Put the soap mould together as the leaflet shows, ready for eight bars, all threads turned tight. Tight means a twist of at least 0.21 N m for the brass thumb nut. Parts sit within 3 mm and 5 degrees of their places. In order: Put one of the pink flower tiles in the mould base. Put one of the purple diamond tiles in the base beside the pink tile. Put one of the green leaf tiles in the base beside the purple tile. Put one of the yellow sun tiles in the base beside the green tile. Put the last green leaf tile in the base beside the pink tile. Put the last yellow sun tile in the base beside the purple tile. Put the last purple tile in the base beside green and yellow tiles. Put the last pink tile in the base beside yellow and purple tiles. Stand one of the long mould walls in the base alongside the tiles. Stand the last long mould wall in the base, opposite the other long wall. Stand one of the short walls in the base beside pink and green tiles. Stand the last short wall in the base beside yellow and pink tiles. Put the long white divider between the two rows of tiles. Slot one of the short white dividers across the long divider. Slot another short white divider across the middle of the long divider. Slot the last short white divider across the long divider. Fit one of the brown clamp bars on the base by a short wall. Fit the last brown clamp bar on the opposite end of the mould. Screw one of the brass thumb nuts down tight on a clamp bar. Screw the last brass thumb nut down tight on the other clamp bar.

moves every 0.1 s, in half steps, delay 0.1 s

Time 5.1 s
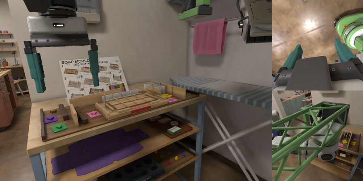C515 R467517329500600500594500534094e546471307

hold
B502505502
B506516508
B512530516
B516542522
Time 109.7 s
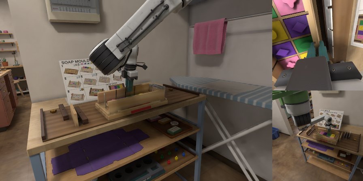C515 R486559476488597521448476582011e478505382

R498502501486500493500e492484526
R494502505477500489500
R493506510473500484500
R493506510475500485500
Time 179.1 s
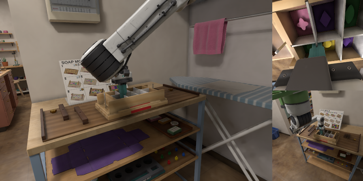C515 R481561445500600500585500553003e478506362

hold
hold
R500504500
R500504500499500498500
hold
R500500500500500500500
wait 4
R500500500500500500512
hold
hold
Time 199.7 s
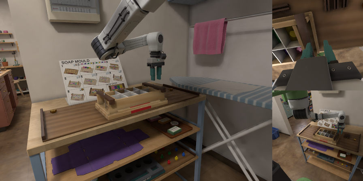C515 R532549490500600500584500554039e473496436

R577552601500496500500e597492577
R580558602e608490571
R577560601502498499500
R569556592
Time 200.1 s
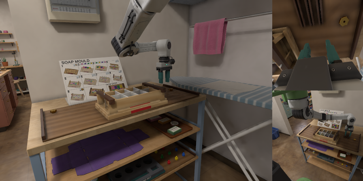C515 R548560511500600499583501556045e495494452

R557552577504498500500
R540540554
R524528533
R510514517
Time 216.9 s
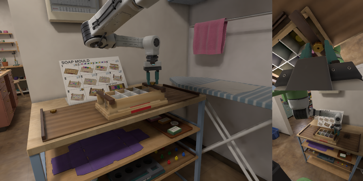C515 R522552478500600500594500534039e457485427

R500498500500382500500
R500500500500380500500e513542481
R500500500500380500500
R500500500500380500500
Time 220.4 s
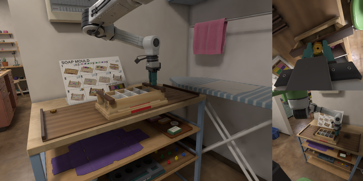C515 R522552477501600500508500400029e456467436

R498500501501618502500
R498500501500618500500e504468514
R498500501500620500500
R498500501500620500500
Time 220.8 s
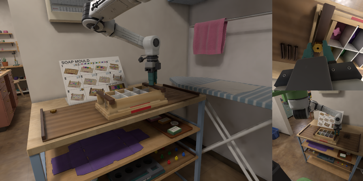C515 R522552477501600499430500429029e457461439

R498500501502620499500e505474511
R498500501502618499510
R498500501502606499500
R498500501500586500500
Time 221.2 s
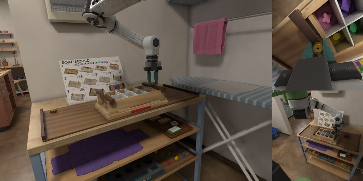C515 R522552477500600499400500506029e458457441

R498500501501550502500
R498500501500514500500e501494502
R502498499502470499500
R502498499500434500500
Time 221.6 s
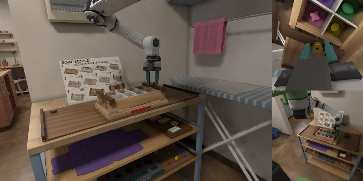C515 R522552478500600499405500532039e458456441

R502500499500406500500e497514495
R500500500500390500500
R500500500500382500500
R500500500500380500500e495524489
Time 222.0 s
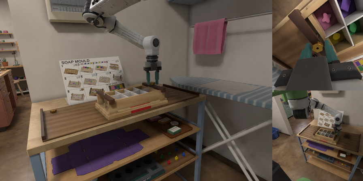C515 R522552477500600500406500465039e457460439

R500498500500380500500
R500498500501380502500
R500500500500380500500e497528488
R500500500500382500500
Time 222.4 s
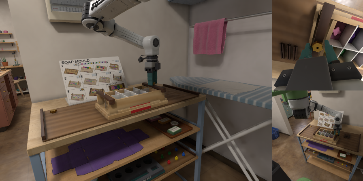C515 R522552478500600500466500406039e456466436

R500500500500382500500e499528489
R502500499500380500500
R502500499500380500500
R499498498500380500500e500532485
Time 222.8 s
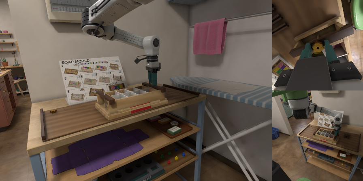C515 R522552478500600500549500413039e455473433

R500498500500380500500
R500500500500382500500
R500500500500382500500e506538484
R500500500500380500500
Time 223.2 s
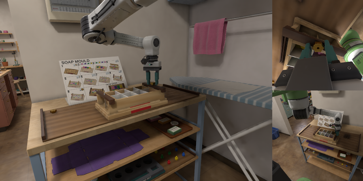C515 R522552478500600500598500480039e456480429

R502500499500380500500e508540483
R502500499500380500500
R500498500500382500500e511542482
R500500500500382500500
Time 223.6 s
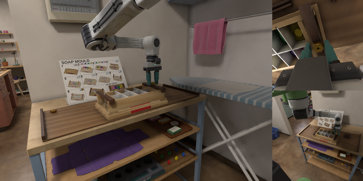C515 R522552477500600500579500562039e458489425

R500500500500380500500e517546479
R502500499500380500500
R500500500500380500500e523548478
R500500500500384500477
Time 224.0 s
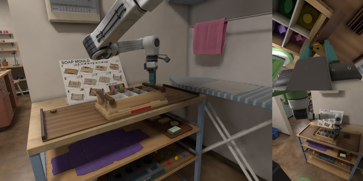C515 R522552478500600500505500600039e462499421

R500498500500396500500
R502500499500414500500e522536485
R500500500500448500500
hold
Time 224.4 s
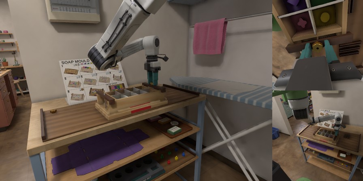C515 R522552477500600500440501580031e466507417

hold
hold
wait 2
R500498500501534502500
R500498500501570502500
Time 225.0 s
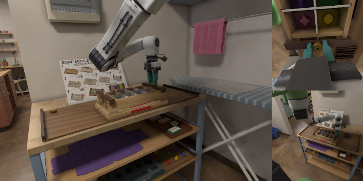C515 R522552477501600500439501579029e466506418

R500498500500598500500e474454521
R500498500500610500500
R500498500500618500500e472444526
R500498500500620500500
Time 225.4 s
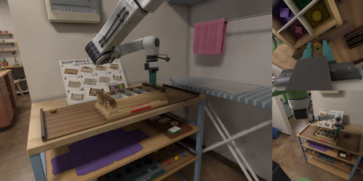C515 R522552477500600500505500600029e461497422

R500498500500620500500e480448524
R500498500500620500500
R500498500500620500500e486450522
R500498500502620499500
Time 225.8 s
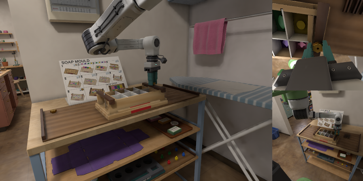C515 R522552478500600499579500561029e457486427

R500498500502620499500e490452520
R499498498500620500500
R499498498500618500500
R499498498500618500500e497460517
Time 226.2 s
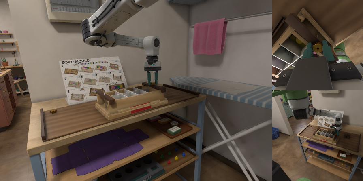C515 R522552478500600500598500479029e456478431

R499498498500620500500
R497498499500620500500e499460518
R497498499500620500500
R497498499501620502500
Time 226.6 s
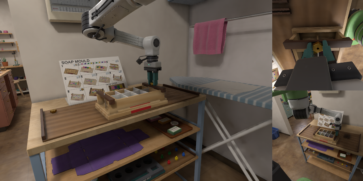C515 R522552478500600500548500412029e456470434

R498498501501620502500e502468514
R498498501500620500500
R498498501500620500500e505466515
R498498501500620500500
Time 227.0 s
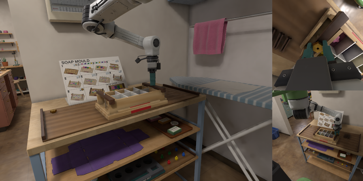C515 R522552477501600500465500406029e457464437

R498498501502618499500e506470513
R498498501502618499500
R498498501502620499500
R498498501502618499510e507480510
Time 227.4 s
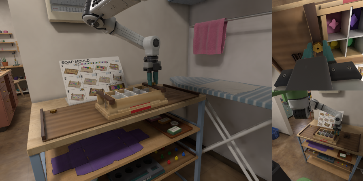C515 R522552477500600499406500465029e458459440

R498498501500606500500
R498498501500586500500
R498498501502552499500
R500500500502514499500
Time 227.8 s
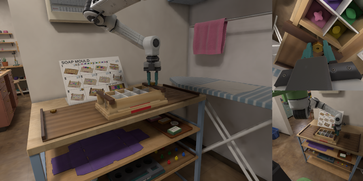C515 R522552478500600499406500533039e458456441

R500500500500470500500e500500500
R502500499500434500500
R500498500500406500500
R500500500500392500500e493520490
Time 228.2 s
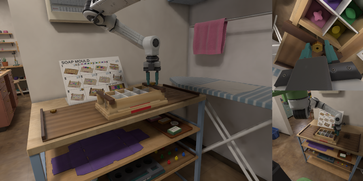C515 R522552477500600500400500506039e458458440

R500500500500386500500
R500500500500384500500e496520491
R502498499500382500500
R502498499500384500500e498522492
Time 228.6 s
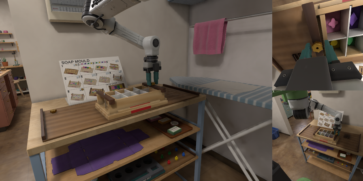C515 R522552478501600500428500431039e457462438

R500500500500384500500
R500500500500384500500
R500500500500384500500e499530487
R502500499500384500500
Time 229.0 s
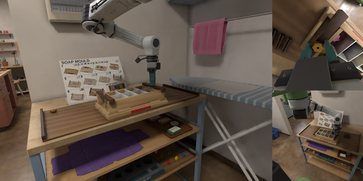C515 R522552478500600500503500400039e456468435

R500500500500384500500e499528487
R500498500500384500500
R499498498500384500500e502534486
R499500498500384500500
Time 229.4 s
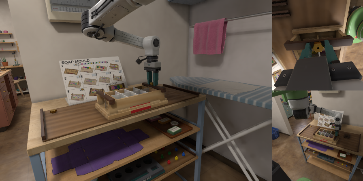C515 R522552478500600500576500435039e455475432

R500500500500384500500e504534485
R502500499500382500500
R500500500500384500500e506538484
R502500499500386500477
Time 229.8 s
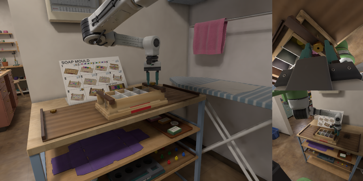C515 R522552477500600500599500514039e456483428

R500498500500396500500
R500498500500414500500e509530485
R500500500500450500500
R500500500500482500500
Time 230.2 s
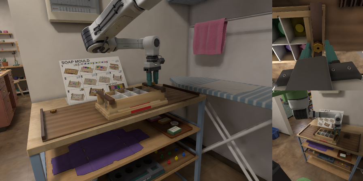C515 R522552478500600500568500573034e458489425

hold
R499500498500500500500
hold
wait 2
R500500500500534500500
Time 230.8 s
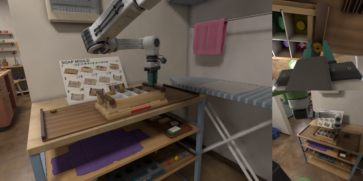C515 R522552478500600500566500575029e458489425

R500500500500568500500
R499500498500592500500e490462518
R499500498500602500500
R499500498500606500500
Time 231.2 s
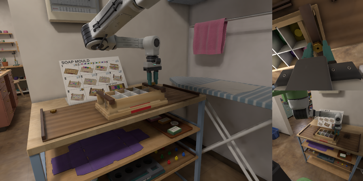C515 R522552478500600500597500526029e457483428

R499500498500606500500e495460518
R499500498500606500500
R499500498500608500500
R499500498501608502500e499464518
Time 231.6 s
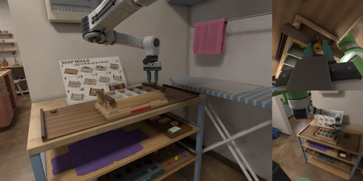C515 R522552478500600500588500453029e456476432

R497500499501608502500
R497500499501606502500
R497500499501606502500e500466515
R497500499501606502500
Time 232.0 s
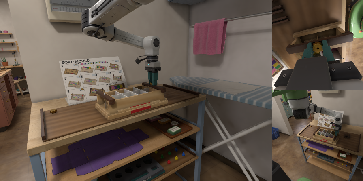C515 R523552478500600500531500405029e456469435

R497500499501608502500
R497500499500608500500e504470514
R498500501500606500500
R498500501501598502500
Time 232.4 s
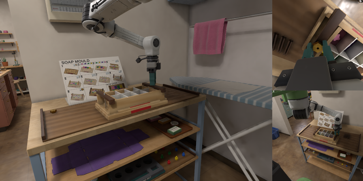C515 R523552477501600500457500410029e457463438

R498500501501584502500
R498500501500552500500e503484507
R498500501500522500500
hold
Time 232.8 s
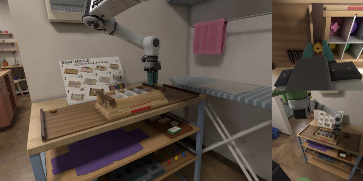C515 R522552477500600500425500433029e457460439

hold
R498500501500518500500
R498500501500536500500
R498500501501546502500
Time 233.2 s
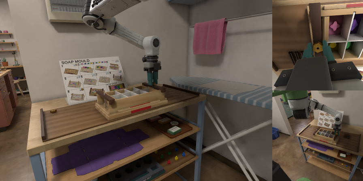C515 R522552477500600499418500443029e457460439

R498500501503544501500
R498500501500530500500
R498500501500514500500
hold
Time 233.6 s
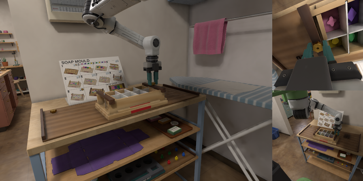C515 R522552477500600500408500460030e457459439

hold
R498500501500502500512
hold
hold
hold
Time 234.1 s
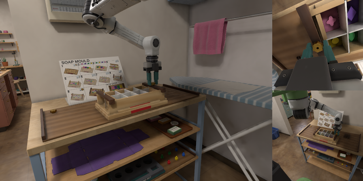C515 R522552478500600500408500461041e457459439

hold
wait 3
Re498508496
Re492538482
R502500499e490568469
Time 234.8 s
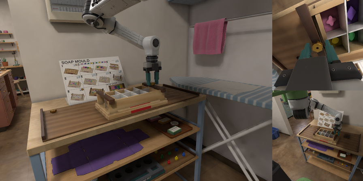C515 R522552478500600500408500461042e457462438

Re493576466
Re498574466
Re502572466
Re508574465
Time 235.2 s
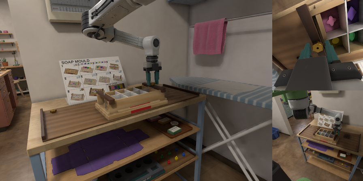C515 R522552477501600500408500461042e456478431

Re513574466
Re518574467
Re523570468
Re526566470
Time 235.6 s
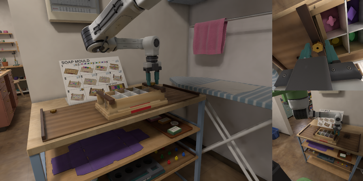C515 R522553478501600500408500461042e459493423

Re521546479
hold
hold
hold
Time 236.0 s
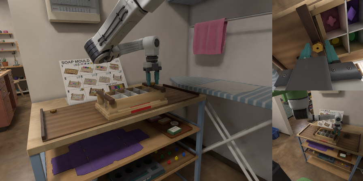C515 R522552477500600500408500461042e462499421

R500486500
R500470500501500502500
R499462498
R495464498500496500500
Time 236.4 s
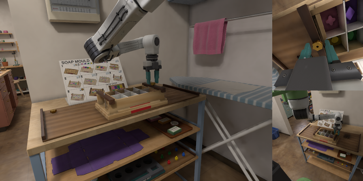C515 R522549478500600500408500461042e461497422

R477470493500484500500e479478492
R453478489500468500500e465472476
R423486481500448500500e458484447
R399492476500430500504e457500421
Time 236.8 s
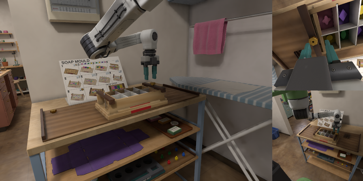C515 R515543476500600500415500447042e455493417

R385496471500420500500e451486413
R380500469500416500500e456486410
R378502468500416500500
R378504468500416500500
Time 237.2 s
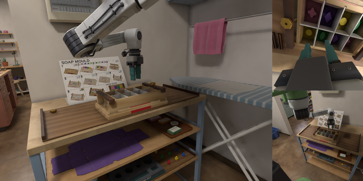C515 R491543470500600500458500409044e447492397

R378506468498416501500
R378508470498416501500
R377510471500416500500
R378512470500414500500
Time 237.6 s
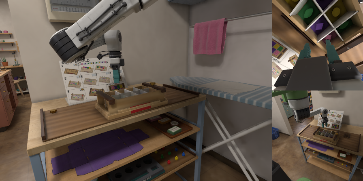C515 R466544463500600500518500402046e446495382

R378516468500414500500
R378520470498416501500
R378528470499416503500e504506476
R378536470499416503500e504504485
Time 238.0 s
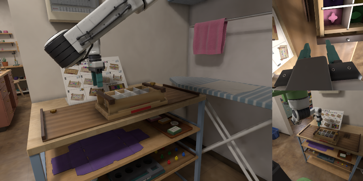C515 R440548457501600499572499431046e448498374

R377544471501416502500e505506496
R378550470501416502500
R378554470501416502500
R379554472501418502500
